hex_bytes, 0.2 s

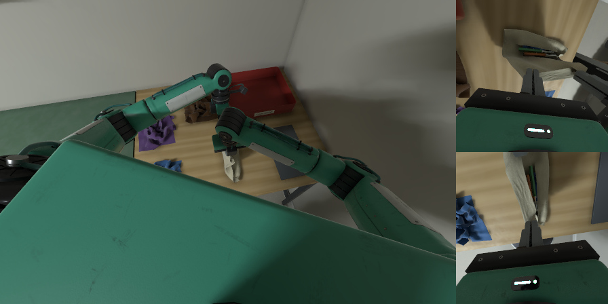R 3 612 321, -2 99 10, 98 0 19, 2. L -18 618 446, 6 95 -31, 16 -31 -94, 2. Base. Head 18 62. Camera 780, 0 88 47, 100 0 0

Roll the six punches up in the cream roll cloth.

7F48B88207ED7DD7FFFA38AD7FD824800800800FD9800800800800800
